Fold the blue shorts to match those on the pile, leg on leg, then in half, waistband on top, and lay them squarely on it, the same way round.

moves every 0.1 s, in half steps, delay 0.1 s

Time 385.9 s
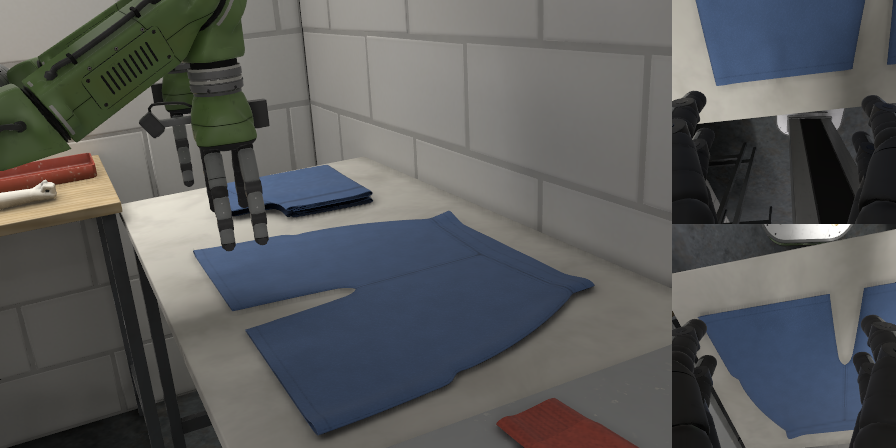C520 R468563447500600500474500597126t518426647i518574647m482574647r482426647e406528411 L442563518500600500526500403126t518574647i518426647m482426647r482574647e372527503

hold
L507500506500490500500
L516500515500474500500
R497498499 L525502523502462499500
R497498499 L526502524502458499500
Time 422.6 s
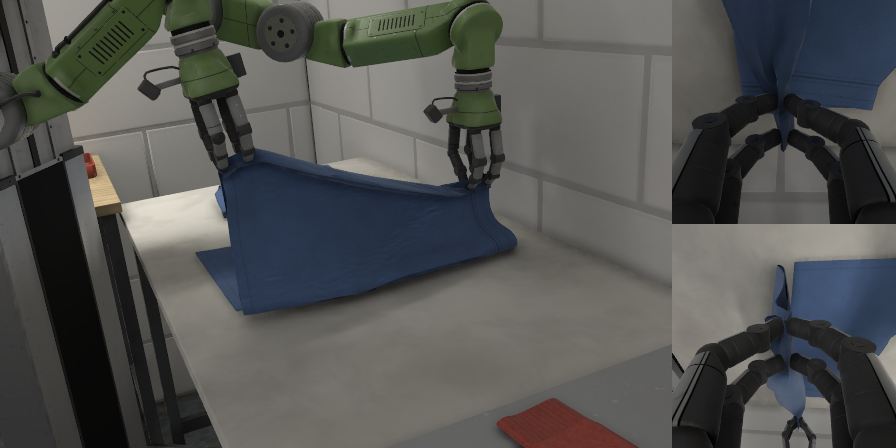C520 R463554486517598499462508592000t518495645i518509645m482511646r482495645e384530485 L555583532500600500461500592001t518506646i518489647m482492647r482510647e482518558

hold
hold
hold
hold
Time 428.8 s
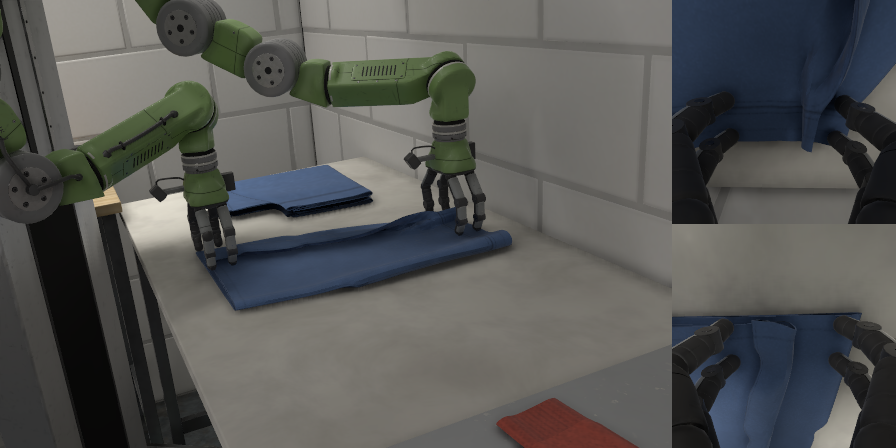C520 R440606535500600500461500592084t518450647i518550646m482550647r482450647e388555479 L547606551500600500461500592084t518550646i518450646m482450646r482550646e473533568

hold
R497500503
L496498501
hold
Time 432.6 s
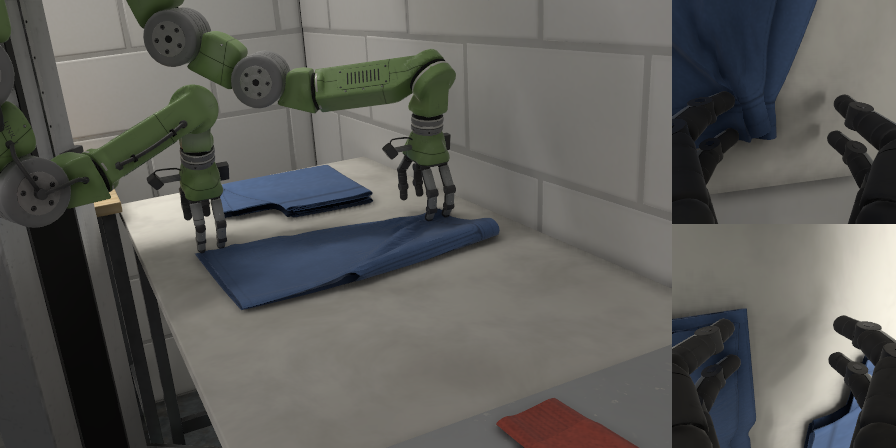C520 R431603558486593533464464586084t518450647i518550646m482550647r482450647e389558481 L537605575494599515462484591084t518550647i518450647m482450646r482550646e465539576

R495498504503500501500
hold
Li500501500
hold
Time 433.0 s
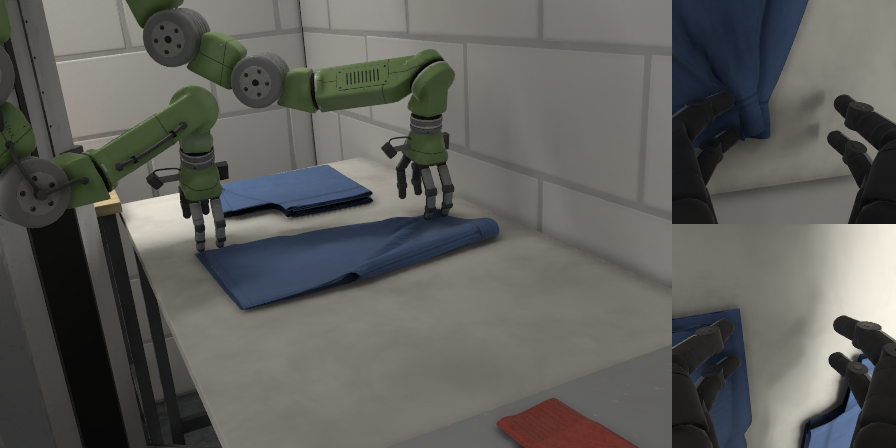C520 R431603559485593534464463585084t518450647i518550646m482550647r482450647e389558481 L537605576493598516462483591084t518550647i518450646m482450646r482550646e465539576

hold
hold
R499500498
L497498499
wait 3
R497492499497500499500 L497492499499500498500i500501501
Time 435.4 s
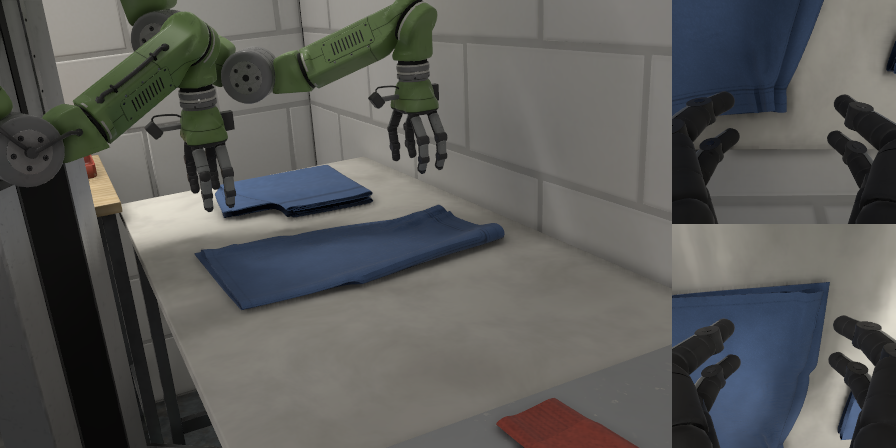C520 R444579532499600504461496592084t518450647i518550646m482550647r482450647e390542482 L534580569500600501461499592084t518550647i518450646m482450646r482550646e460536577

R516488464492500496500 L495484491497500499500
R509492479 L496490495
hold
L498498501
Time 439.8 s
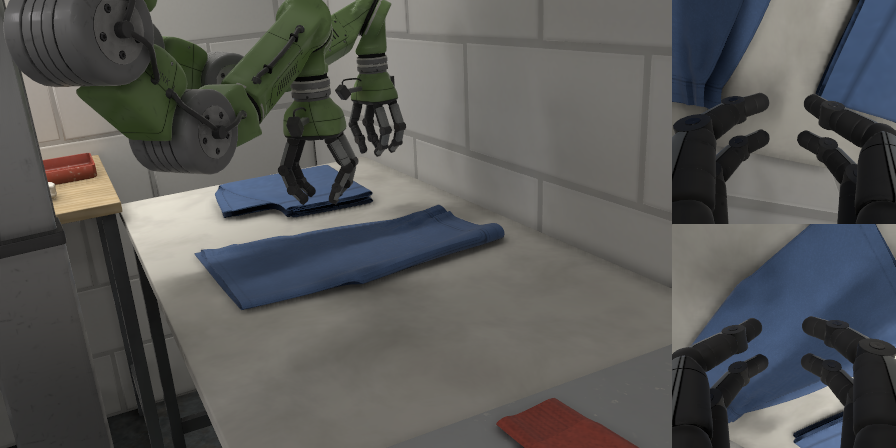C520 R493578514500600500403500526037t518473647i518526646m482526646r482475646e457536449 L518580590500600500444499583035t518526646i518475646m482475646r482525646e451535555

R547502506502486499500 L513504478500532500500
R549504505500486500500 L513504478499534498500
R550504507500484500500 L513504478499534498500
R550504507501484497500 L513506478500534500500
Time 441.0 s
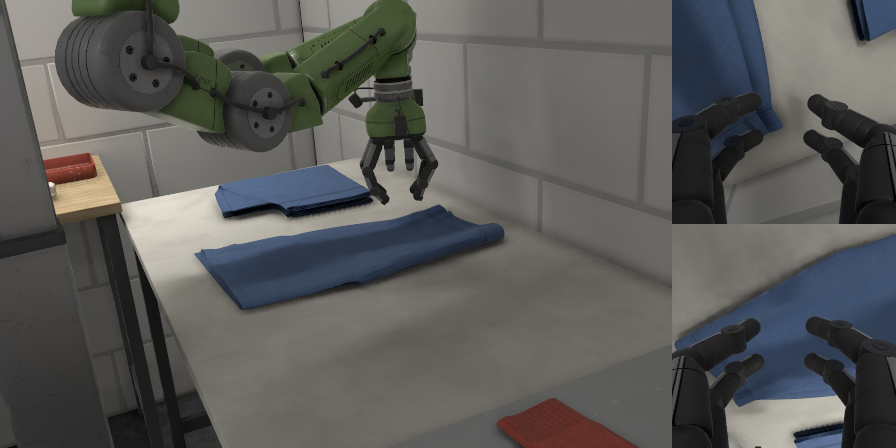C520 R524582520499600500400499492038t518473647i518527646m482526646r482473647e473534465 L528584577499600500516500599038t518527646i518473646m482473647r482527647e456534551

R547512517501484497500 L515508482499536498500
R545512517501484497500 L515510482500536500500
R542510516502486499500 L515510482500534500500
R542510516502486499500 L513510484500532500500
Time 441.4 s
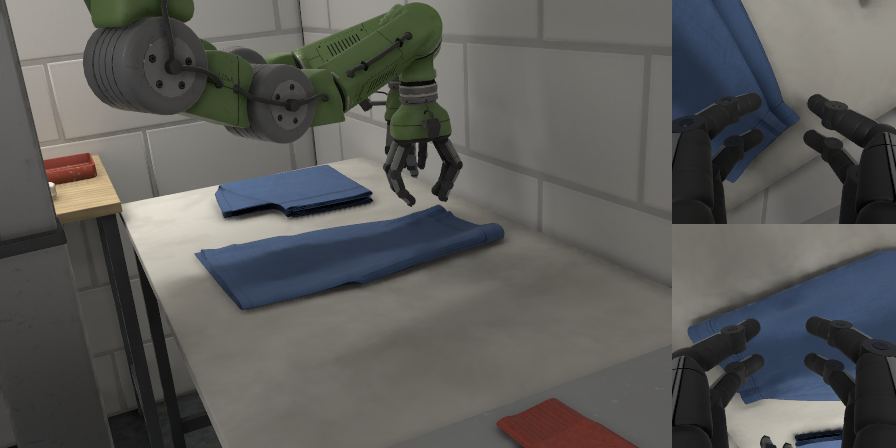C520 R534585524499600500402499481038t518473647i518527646m482526646r482473647e479533470 L532587573500600500540500591038t518527646i518473646m482473647r482527647e459533550

R542512516499486498500 L513510484500532500500
R539512518499486498500 L513510484499532498500
R537512518502486499500 L513510484499530498500
R535512519502486499500 L512510487500530500500
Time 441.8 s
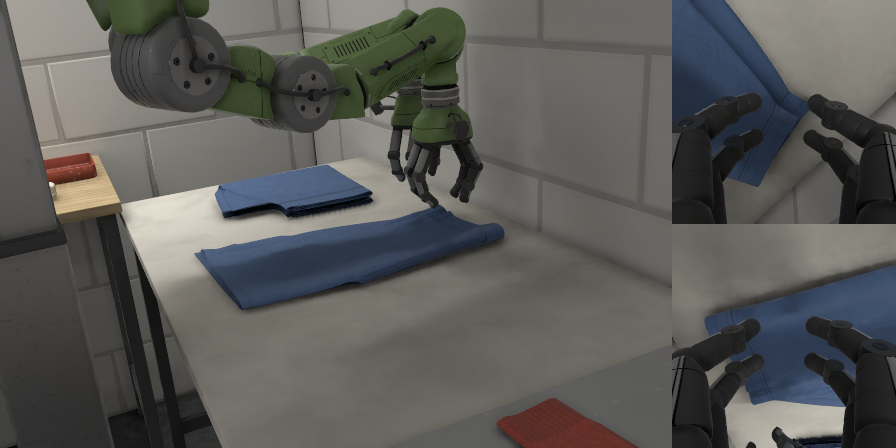C520 R543588528499600500404499471038t518473647i518527646m482526646r482473647e486532475 L535589570500600500560500580038t518527646i518473646m482473647r482527647e461532549

R534512517501488497500 L512508487500528500500
R532512516501488497500 L510508488500526500500
R529510515502488499500 L509510490502526499500
R527510516500488500500 L509510490500524500500
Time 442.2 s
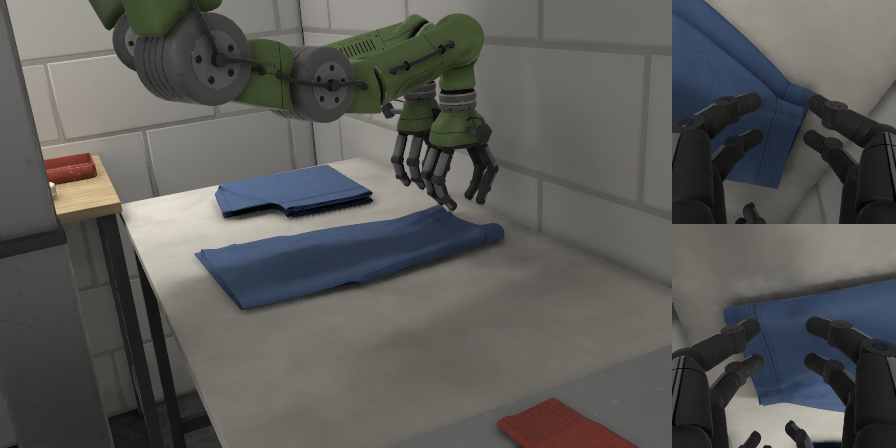C520 R550591531499600500407500462038t518473647i518527646m482526646r482473647e492529480 L538592568499600500575500567038t518527646i518473646m482473647r482527647e463531548

R525510514499490498500 L509508490499522498500
R523510515501492497500 L507506491499520498500
R522508513502492499500 L506506493500520500500
R519506512502492499500 L506506493500518500500
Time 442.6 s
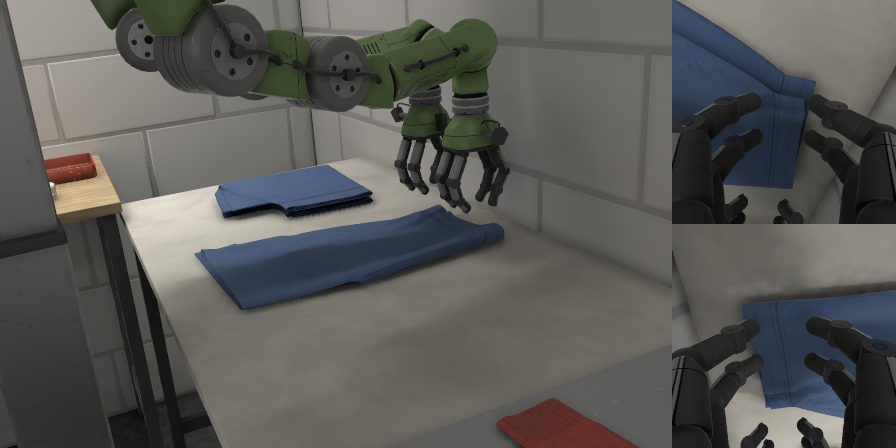C520 R555593535500600500410500456038t518473647i518527646m482526646r482473647e497527483 L540593566499600500584500555038t518527646i518473646m482473647r482527647e465531548

R516506509500494500500 L506506493500514500500
R511506507500496500500 L504504494500512500500
R506502504
R500498500501498497500
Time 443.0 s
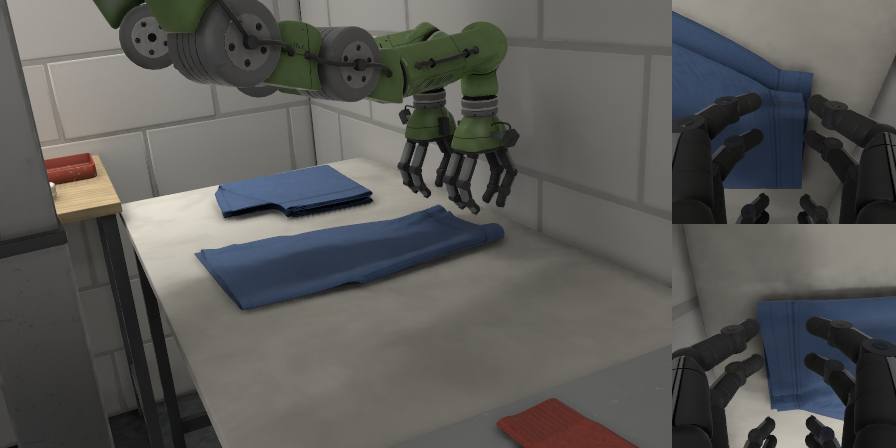C520 R558595536499600500412499453038t518473647i518527646m482526646r482473647e500525486 L541595566499600500588501547038t518527646i518473646m482473647r482527647e466530548

hold
L497498499
R497498499500500500500
hold
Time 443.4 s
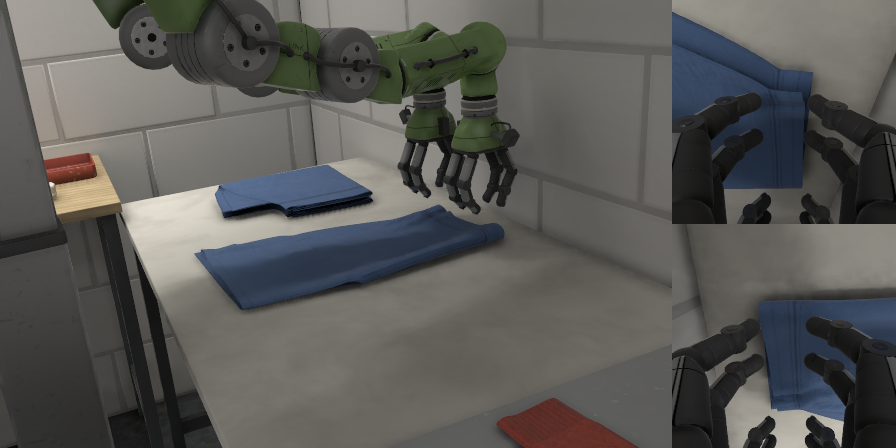C520 R558594536500600500412500453038t518473647i518527646m482526646r482473647e500526485 L541594566499600500588501547038t518527646i518473646m482473647r482527647e466530548

R497502499t500497500i500503500m500503500r500497500 L497502499t500503501i500497501m500497500r500503500
R497506499 L497506497
R495510498i500503500m500503500 L494510496t500502500
R494512496 L494512496i500499500
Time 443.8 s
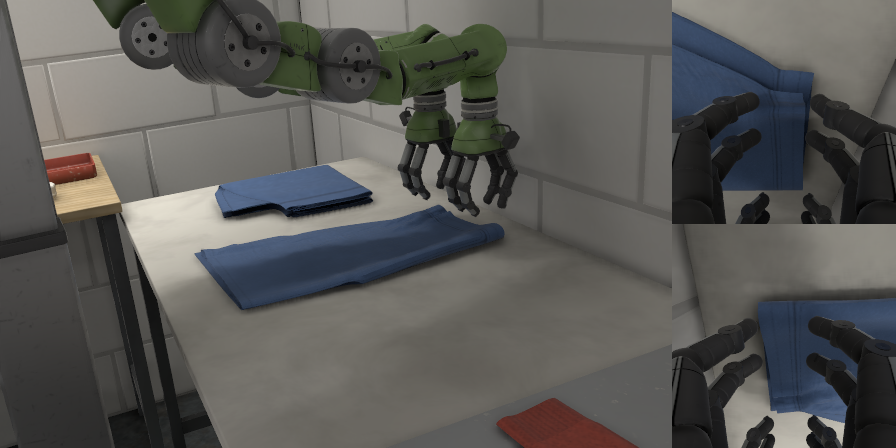C520 R558596536500600500412500453043t518470647i518529646m482529646r482471647e500526485 L541596565499600500588501547043t518530647i518471647m482471647r482529647e466530547

R493516494 L494516496
R494520496 L496520495
R494522496 L496522495
R495524498 L494524496
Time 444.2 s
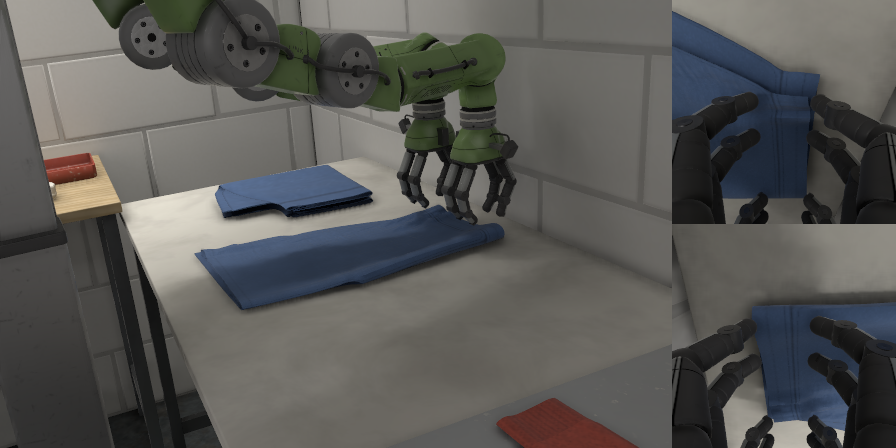C520 R557600536500600500412500453044t518470647i518530646m482530646r482470647e499528485 L540600564499600500588501547044t518530647i518470647m482470647r482530647e465532547

R495524498 L495524498
R495524498 L495526498
R495524498 L497522497
R497524497 L497522497
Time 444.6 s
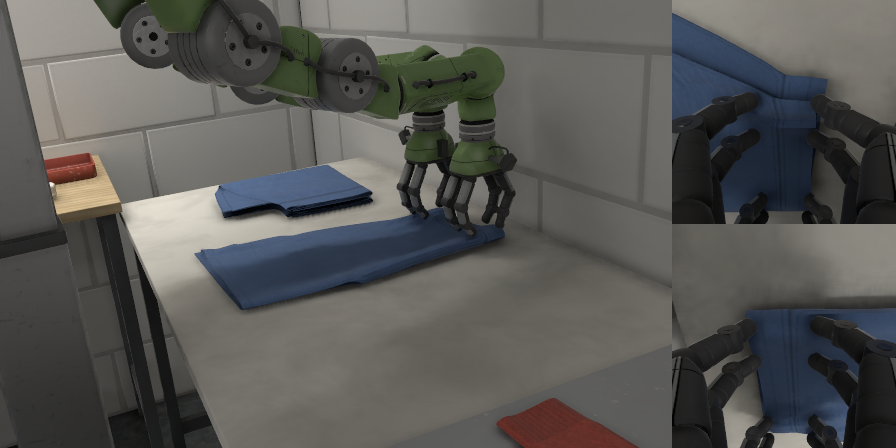C520 R557606535500600500412500453044t518470647i518530646m482530646r482470647e499529485 L540606564499600500588501547044t518530647i518470647m482470647r482530647e465533547

R497518499 L497518499
R497514499 L497516499
R497510497 L497510499
R497506497
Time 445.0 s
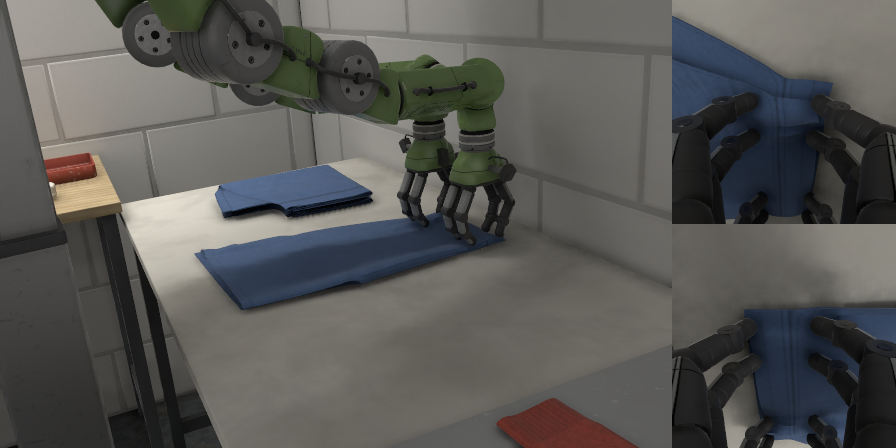C520 R556608535500600500412500453044t518470647i518530646m482530646r482470647e499530485 L540608564500600500588500547044t518530647i518470647m482470647r482529646e466533547

R499506496 L496506500500500500500
Lr500501500
Rt501500500i500501501
R497504497t500505500i500496501m500496501r500505500 L495506498t500495500i500505500m500505500r500496500
R494504496 L492506496
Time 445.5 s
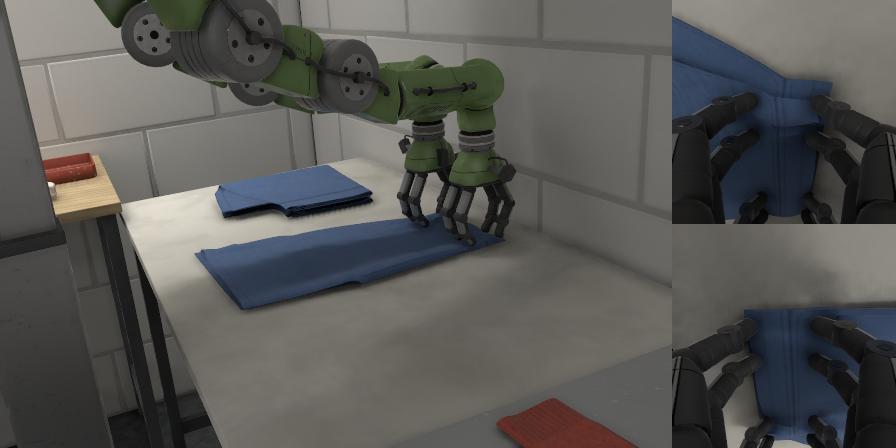C520 R557608536500600500412500453043t518470647i518530646m482530646r482470647e500529486 L540609564500600500588500547043t518530647i518470647m482470647r482529646e465533547

R493504494t500505500i500496500m500495500r500505500 L492504495t500495500i500505500m500505500
R493506492t500505500i500495500m500494500r500505500 L490504495t500495500i500505500m500505500r500496501
R493506494t500505500i500495500m500494500r500505500 L490504495t500495500i500505500m500505500
R492504495t500505500m500495500r500505500 L490504495t500495500i500505500m500505500r500495500
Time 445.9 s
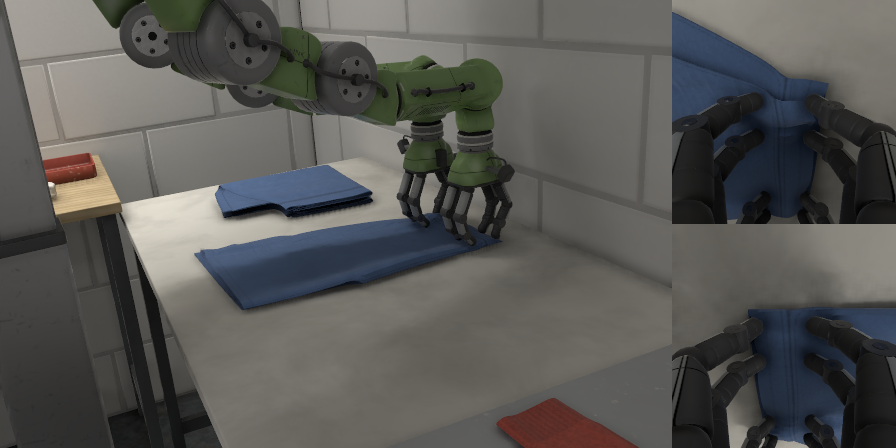C520 R556608535500600500412500453032t518477647i518525646m482524647r482476647e499530485 L539608563500600500588500547031t518523647i518476647m482475647r482526647e464534546

R492504495t500506500i500496501m500494500r500505500 L490506495t500495500i500505500m500505500r500494500
R491504493t500506500i500496501m500494500r500506500 L490506495t500495500i500505500m500505500
R491504493t500506500i500496501m500494500r500506500 L490506495t500494500i500505500m500506500r500494500
R491506493t500507500i500495500m500494500r500506500 L488506496t500494500i500506500m500506500r500494500
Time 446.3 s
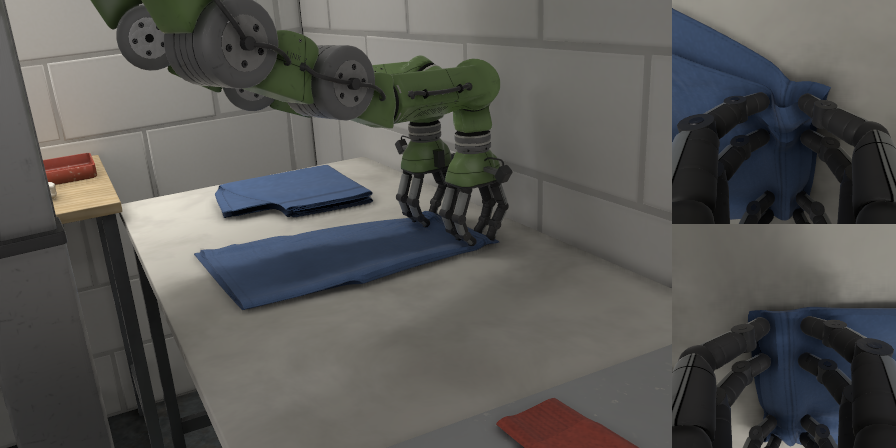C520 R555608534500600500412500453023t518482647i518521647m482520647r482480647e497531484 L538608563501600500588499547021t518518647i518481647m482480647r482523647e463535546

R491506493t500507499i500494499m500493499r500507499 L488506496t500494500i500506500m500506500r500494500
R491506493i500494500m500493499r500508499 L488506496t500494500i500506500m500506500r500497500
R491506493t500502499i500494500m500493499r500508499 L488506496t500493499i500506499m500507499r500499499
R489506493i500494500m500493500r500508499 L487506494t500493499i500506499m500507499
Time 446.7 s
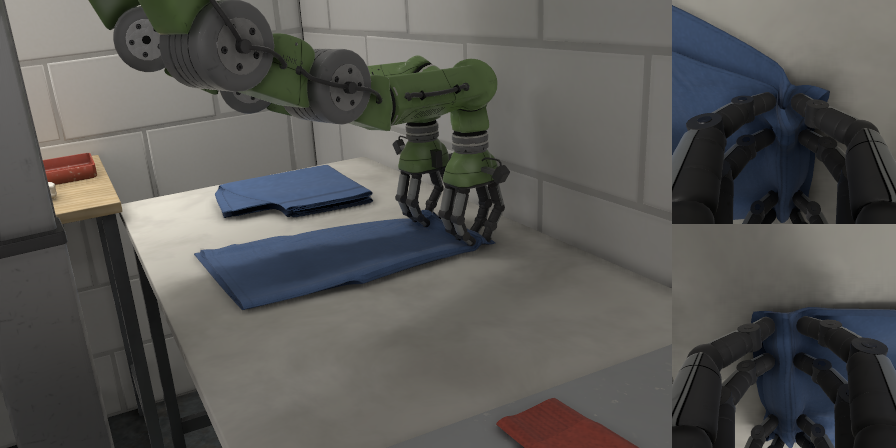C520 R554608534500600501412501453016t518486648i518518647m482515647r482484648e496532483 L537608562501600500588499547009t518512648i518486647m482485647r482522648e461536546

Ri500493499m500493499r500503499 Lt500493499i500506499m500507499
Ri500493499m500492499 Lt500494500i500506500m500506500r500499500
Ri500493499m500497499 Lt500498499i500506500m500506500
R496508495t500509496i500490496m500489495r500514495 Li500507499m500507499r500499500
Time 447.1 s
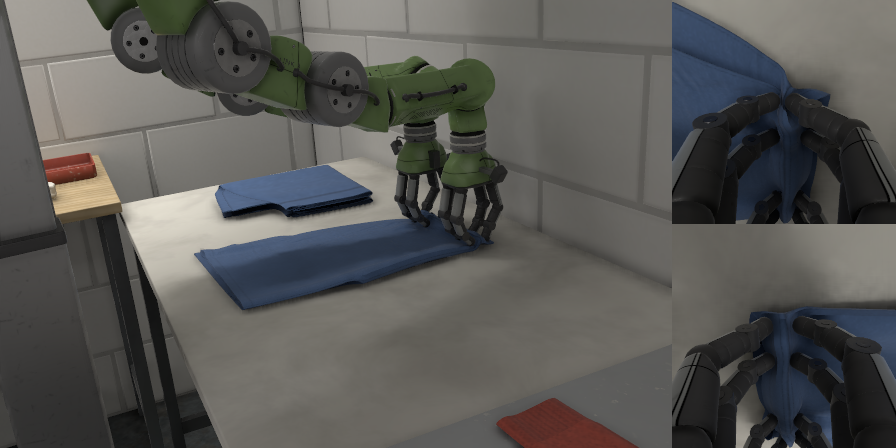C520 R553608533500600501412501453015t518483648i518515648m482512648r482483648e495533482 L536608562501600500588499547003t518508648i518490648m482490648r482525647e461537545

Rt500521490i500474486m500473485r500531485 Li500504498m500508498
Rt500531483i500461474m500461473r500543473 Lt500490496i500511495m500511495r500490497
Rt501532481i500458471m500459470r500543470 Lt500478489i500527484m500527484r500472489
Rt501529483 Lt500469481i500540472m500538472r500459479
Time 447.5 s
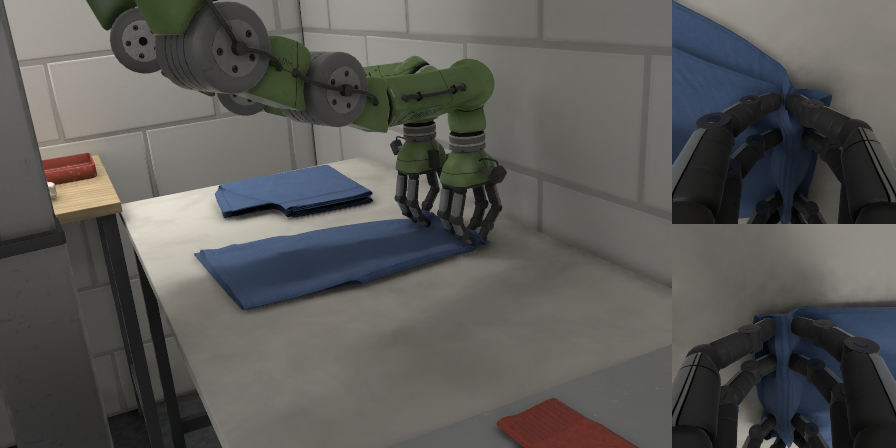C520 R552608533500600501412500453008t518489645i518513646m482510646r482489646e495533482 L536608562500600500588500547002t518509648i518491647m482494646r482522646e461537545

Rm500459471r500540473 Lt500467478i500543467m500538470r500460477
Lm500536472r500462478
hold
Li500543468r500463479
R498506494e500512500 L496504500e500512500
R495500493 L493498498e496514500
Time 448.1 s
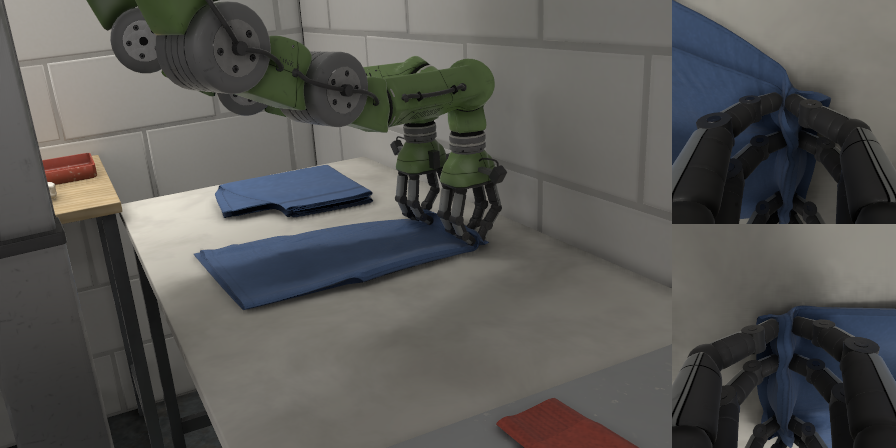C520 R552608533500600501412500453006t518491644i518513646m482509646r482491645e495533482 L536608562500600500588500547000t518507647i518491647m482498644r482518644e461537545

R491494493 L490492495m500535473e493510498
R488486492e497500497 L487482494e490500497
R486476490 L483476494
R482470487 L482470492
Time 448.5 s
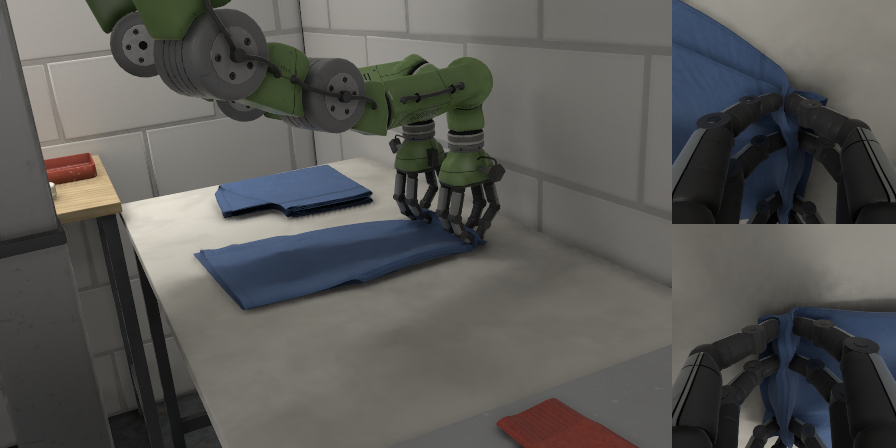C520 R551606533500600500412500453006t518491644i518513646m482509646r482491645e493535481 L534606561500600500588500547000t518507647i518491647m482498644r482518644e458539544

R480466486 L479468491
R477464485 L477464489
R475464486 L474462488
R475462484 L471460485
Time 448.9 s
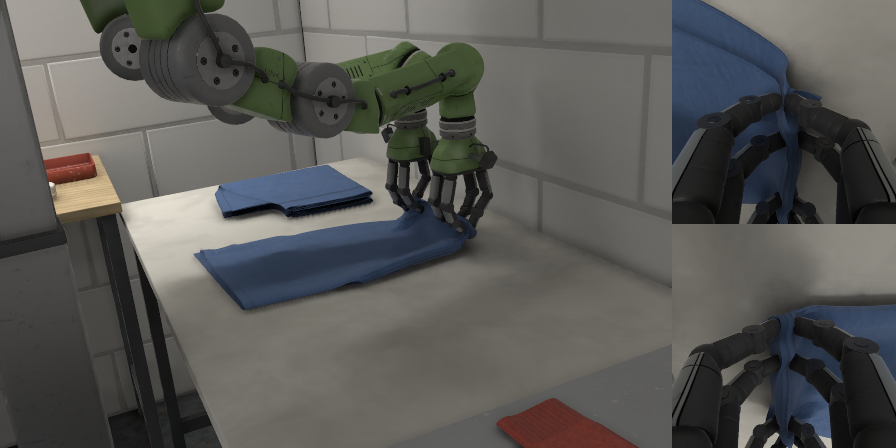C520 R547599530500600501412501453006t518492644i518513647m482509646r482491645e489535477 L530600559500600500588500547000t518507647i518491647m482498644r482518644e454540543

R470460483 L468460484
R467458480 L466458483
R464458479 L463458482
R462460478 L461458480
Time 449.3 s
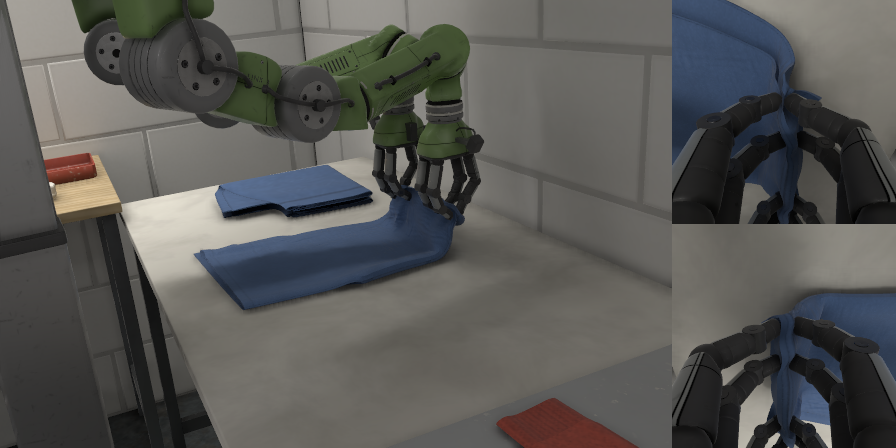C520 R541591527500600501412501453006t518492644i518513647m482509646r482491645e484535473 L524591555500600500588500547000t518507647i518491647m482498644r482518644e448540541

R459460477 L459460481
R459460477 L458460479
R459462475 L457462477
R457464476 L457464477
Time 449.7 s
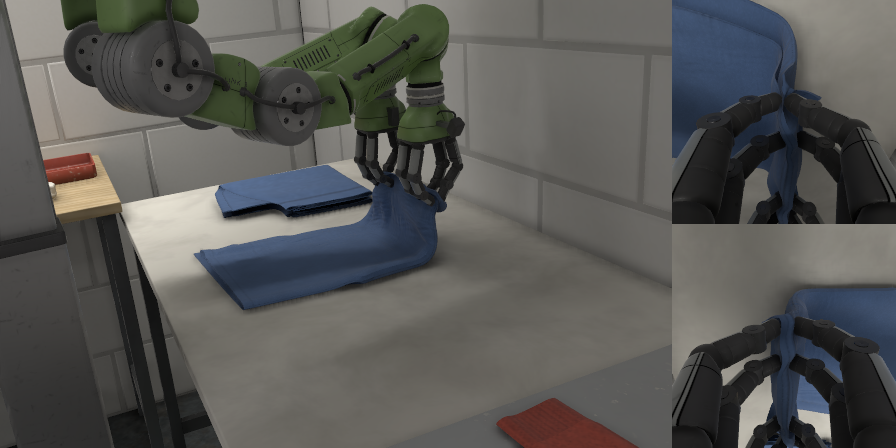C520 R533583523500600501412501453006t518492644i518513647m482509646r482491645e477534468 L516584551500600500588500547000t518507647i518491647m482498644r482518644e441539539

R457466476 L457466477
R459468477 L458468479
R462472478 L459470481
R464476479 L463474482
